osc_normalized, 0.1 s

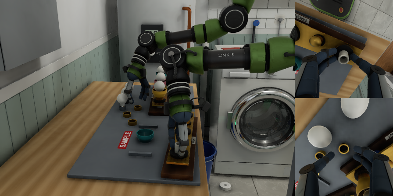R 567 -182 63, 0 0 -100, -58 -81 0, 46, tips 0 -32 145, 12 31 146, -12 31 146. L 383 250 76, 0 1 -100, -26 97 1, 32, tips 0 24 144, 12 -26 146, -12 -25 146. Base. Camera 373 971 470, 12 -94 -33, -99 -13 -1

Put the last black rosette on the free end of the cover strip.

[0.000, 0.000, 0.000, 0.000, 0.000, 0.000, 0.26, 0.000, 0.000, 0.000, 0.000, 0.000, 0.000, 0.000, 0.000, 0.000, 0.000, 0.000, 0.000, 0.000, 0.000, 0.000, 0.72, 0.000, 0.000, 0.000, 0.000, 0.000, 0.000, 0.000, 0.000, 0.000, 0.000, 0.000, 0.000]
